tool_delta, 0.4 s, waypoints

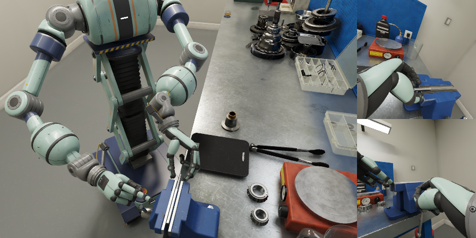R -104 644 388, 85 51 -11, 26 -60 -76, 0, tips 33 78 94, 28 106 124, 5 41 64, -10 38 58. L 2 571 408, -18 60 -78, -97 0 22, 20, tips 15 -29 124, 24 -65 125, 7 -64 125, -10 -41 66. Camera 1562, 0 66 75, 100 0 0

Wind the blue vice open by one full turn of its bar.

R500500500500500500501t501499500i501505497m500500500r500500500 L499501501500500500499t500500500i500500500m500500500r500500500
